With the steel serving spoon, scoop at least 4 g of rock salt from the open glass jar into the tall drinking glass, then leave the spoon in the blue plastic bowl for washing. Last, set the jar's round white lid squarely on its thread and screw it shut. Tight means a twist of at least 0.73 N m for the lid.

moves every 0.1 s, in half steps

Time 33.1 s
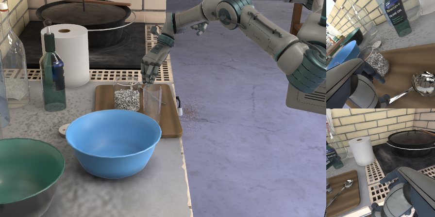C527 R535648708472574438415511552019t515528622i521595622m505529574r492526566l481529567e658613719 L494675650497600503562500578006t515472622i521432623m505471574r488413619l473413605e558597601

L498540502
L500518500e492510497
hold
hold
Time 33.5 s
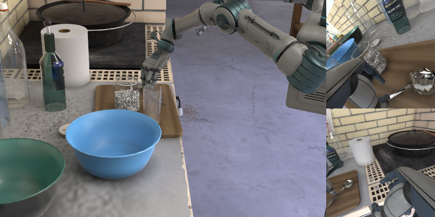C527 R535648708472573438415511552019t515528622i521595622m505529574r492526566l481529567e658613719 L493680650496600503562500579006t515472622i521432623m505471574r488413619l473413605e556600602

hold
L501506506
L502514512
L504524513
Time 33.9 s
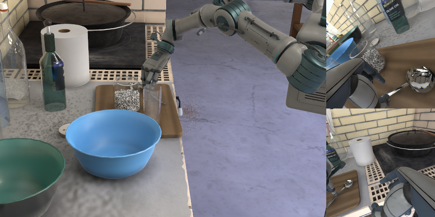C527 R535648708472573438415511552019t515528622i521595622m505529574r492526566l481529567e658613719 L494682652496600503562500579006t515472622i521432623m505471574r488413619l473413605e557602603

L503528508
L501528506
L502524502e494516499
L500520500e491514495
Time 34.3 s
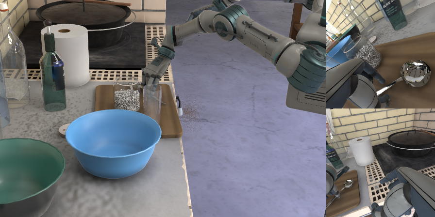C527 R535648709472573438415511552019t515528622i521595622m505529574r492526566l481529567e658613719 L494688653496600503562500579006t515472622i521432623m505471574r488413619l473413605e556607604

L500516500e493510493
L500510500
hold
L500500500
